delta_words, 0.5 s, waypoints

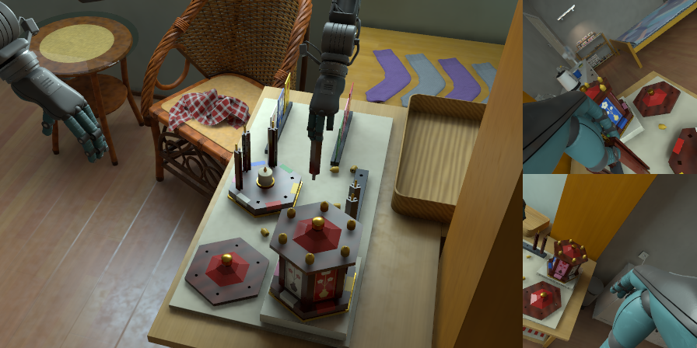R -330 678 820, 0 100 -1, 90 0 -43, 96, tips 15 -12 123, 21 106 124, 4 106 125, -13 107 122. L 126 912 1116, -3 99 -11, 26 11 96, 6, tips 16 -36 124, 24 -58 125, 6 -56 125, -10 -42 56. Base. Camera 1165, 0 68 73, 100 1 0

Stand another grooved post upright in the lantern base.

R right 0 tipaway 0 L left 121 down 43 near 7 ccw 1 close 6t501485495i499507498m500507496r500500500 B500500500
